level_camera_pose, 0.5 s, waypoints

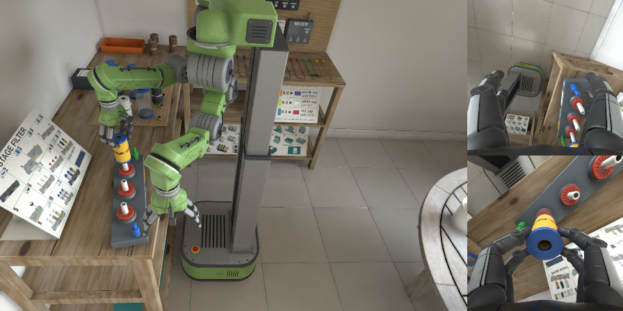R -373 744 852, 0 100 0, -45 0 -89, 39, tips 19 -28 146, 18 27 146, -18 28 146, -18 -29 146. L -122 743 494, 0 100 0, -97 0 -23, 126, tips 18 74 147, 18 -74 147, -18 -74 147, -18 74 147. Base. Camera 965, 5 68 73, 100 -8 0
R407686463500600500455500411039t500500500i500500500m500500500r500500500 L469686374500600500403500477126t500500500i500500500m500500500r500500500 B500500500

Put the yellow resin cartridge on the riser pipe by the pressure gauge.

R407688463500600500456500410024t500511497i500483495m500482494r500518495 L470686373500600500403500477126
